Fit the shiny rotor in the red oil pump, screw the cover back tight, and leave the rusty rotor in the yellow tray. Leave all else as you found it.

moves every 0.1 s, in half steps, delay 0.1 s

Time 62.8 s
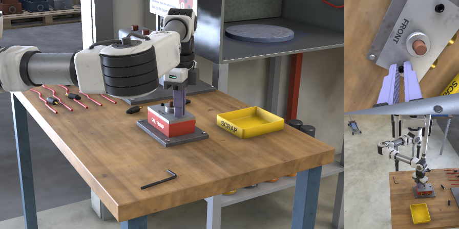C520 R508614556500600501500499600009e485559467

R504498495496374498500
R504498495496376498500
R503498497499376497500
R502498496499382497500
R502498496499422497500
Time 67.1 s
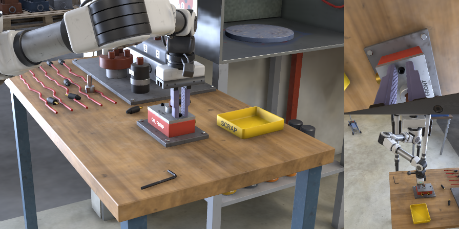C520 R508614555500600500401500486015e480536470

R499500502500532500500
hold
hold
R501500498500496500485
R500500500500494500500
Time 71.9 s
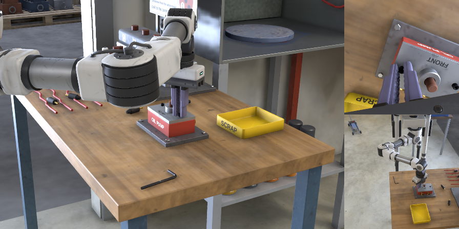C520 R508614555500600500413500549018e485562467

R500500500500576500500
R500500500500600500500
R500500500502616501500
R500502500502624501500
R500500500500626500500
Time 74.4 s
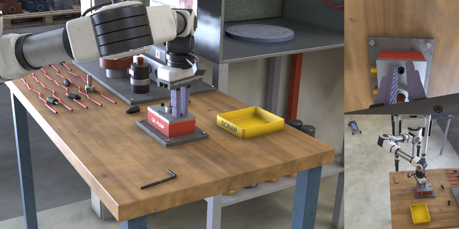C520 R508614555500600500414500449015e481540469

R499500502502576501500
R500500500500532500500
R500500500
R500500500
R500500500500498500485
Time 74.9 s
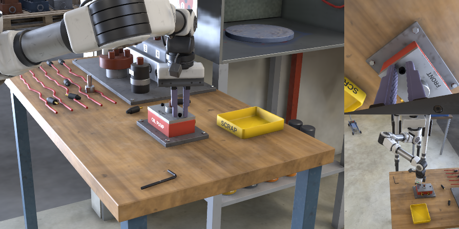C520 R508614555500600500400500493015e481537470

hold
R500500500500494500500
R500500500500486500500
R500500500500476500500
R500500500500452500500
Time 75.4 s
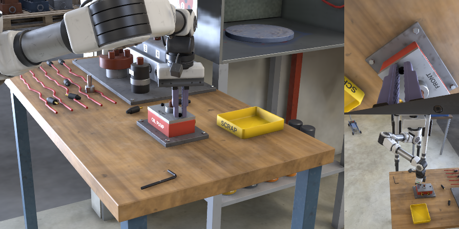C520 R508614555500600500401500486009e481538470

R500500500500424500500
R500500500500400500500
R500500500500384500500
R498500499498376499500
R498500499498374499500e507532494
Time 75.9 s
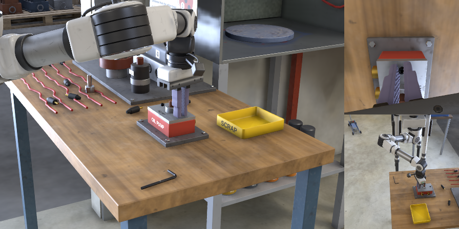C520 R508614555500600501450501414008e482543469

R498500499498374499500
R499500497497374501500
R497500497498374499500
R497500497498374499500
R498500495497374501500
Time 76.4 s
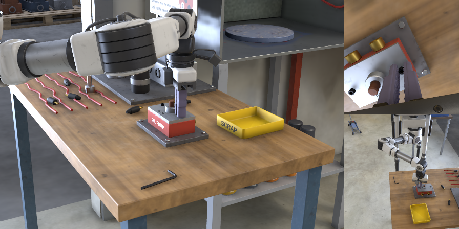C520 R508614556501600501555500417008e483550468

R498500495497374501500
R498500495498374499500
R501498494498374499500
R501498494496374498500
R501498494496374498500
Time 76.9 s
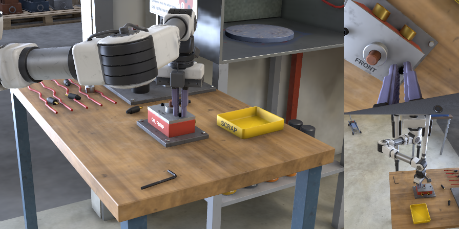C520 R508614556500600501600500502008e484555467

R501498494496376498500
R503498493498376499500
R503498493498374499500
R503498493497374497500
R504498495497374497500
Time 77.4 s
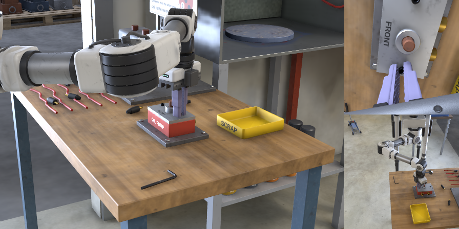C520 R507614556499600501543499590008e485558467

R504498495497374497500
R504498495498376499500e503516503
R504498495499376497500
R504498495499374497500
R503498497499382497500
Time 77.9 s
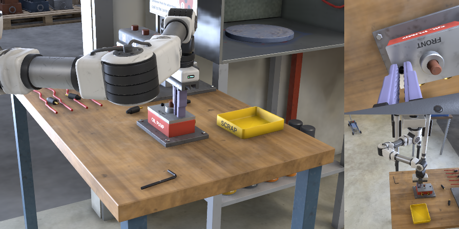C520 R507614555500600501430499571008e485562467

R503498497498424499500
R503498497498470499500
hold
R503498497499500497500
hold
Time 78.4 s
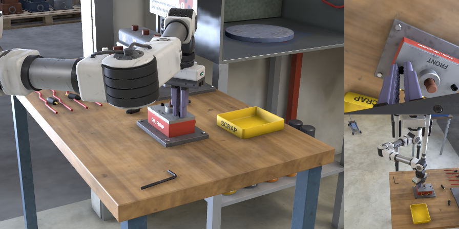C520 R508614555499600501410499543008e485562467

hold
R500500500500500500500
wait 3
R503500499500504500510
R503498497498508499506
R503498497498514499500
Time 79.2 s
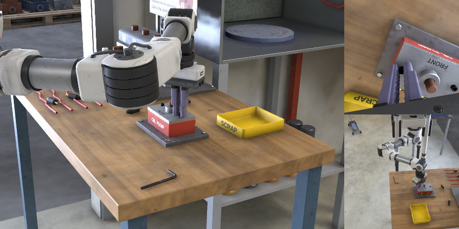C520 R508614555499600500411499545008e485562467

R503498499498524499500
R501500498500550500500
R500500500500576500500
R500500500502600501500
R500500500502616501500
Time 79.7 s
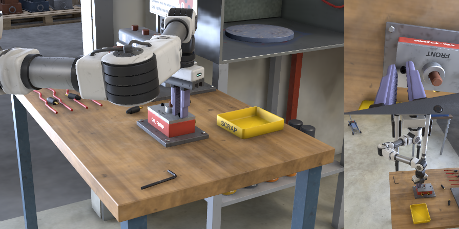C520 R508614555500600500444500583014e485560467

R500502500500624500500
R500500500500626500500
R500500500500626500500e500496500
R500500500502626501500
R500500500502626501500
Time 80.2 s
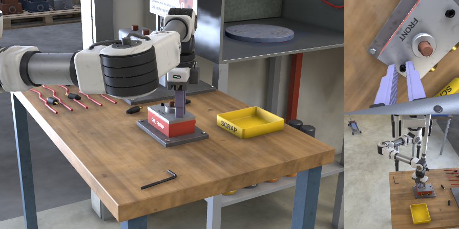C520 R508614555500600500539500592014e485558467

R500500500500626500500
R500500500500626500500
R499502502502626501500
R500502500502626501500
R500500500502626501500
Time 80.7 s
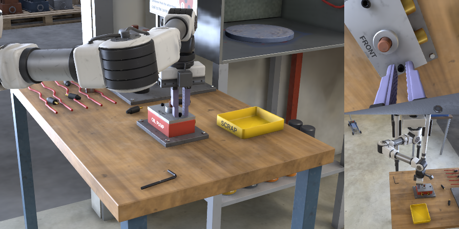C520 R508614555500600500600500495014e484554467

R500498500500626500500
R500500500500626500500
R500500500500626500500
R500500500502626501500
R500500500502626501500
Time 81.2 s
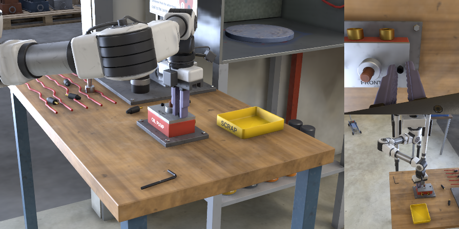C520 R508614555500600500540500408014e483548468

R500500500502626501500
R500500500500626500500
R500500500500626500500
R499500502501626503500e496480505
R499500502502626501500
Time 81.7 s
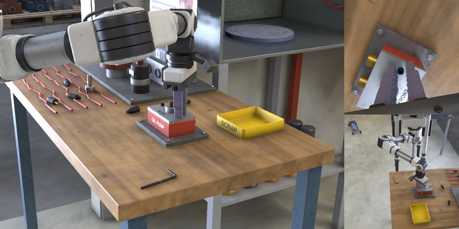C520 R508614555500600500444500417014e482542469

R500502500500626500500
R500500500500618500500
R500500500502576501500
R500500500502530501500
hold
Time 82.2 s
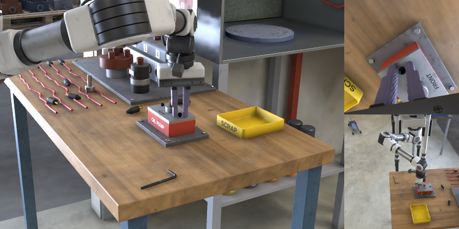C520 R508614555500600500400500492014e481537470

hold
R500500500500498500486
R500500500500496500500
R500500500500488500500
R500500500498476499500
R500500500498450499500
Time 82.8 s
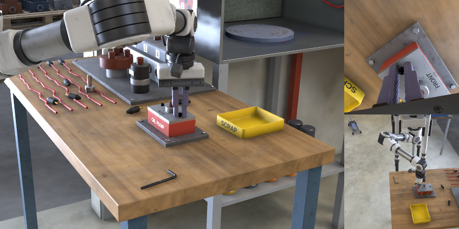C520 R508614555500600500401500483009e481537470

R500500500500424500500e506524496
R500500500500402500500
R500500500500388500500
R498500499498380499500
R498500499498378499500
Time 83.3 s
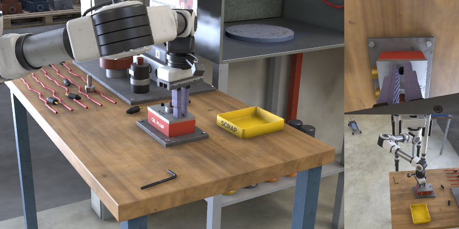C520 R508614555500600500439500421009e482543469

R498500499500378500500
R499500497500378500500
R497500497498380499500e504526495
R497500497498380499500
R498500495497378501500
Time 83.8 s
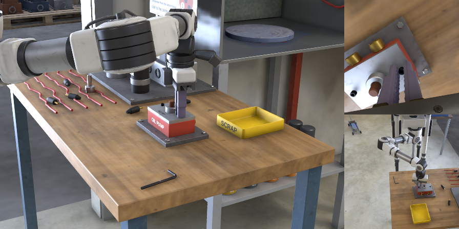C520 R508614556501600501550500413009e483549468

R498500495497378501500
R498500495498378499500
R501500494498380499500
R501500494496380498500
R501500494496380498500
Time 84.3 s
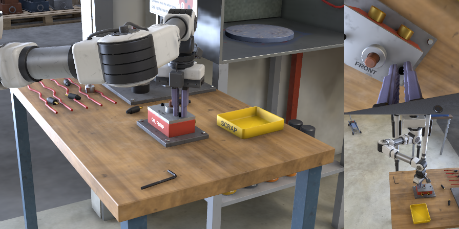C520 R508614556500600501600500492009e484554467

R501500494496378498500
R503500493498378499500
R503500493498378499500
R502500494498380499500
R504500495497380497500e502514501
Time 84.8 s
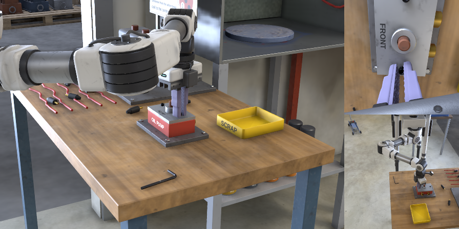C520 R507614556499600501545499589009e485558467

R504500495497380497500
R504500495498380499500
R504500495498386499500
R503500497499426497500
R503500497499470497500
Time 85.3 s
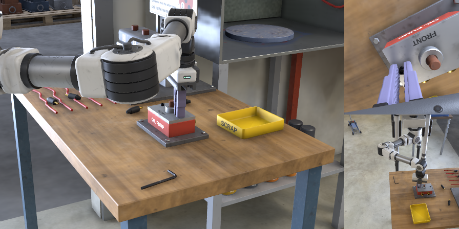C520 R507614555499600501457499590009e485560467

hold
hold
R500500500500500500500
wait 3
R500500500500500500510
R500500500500500500509
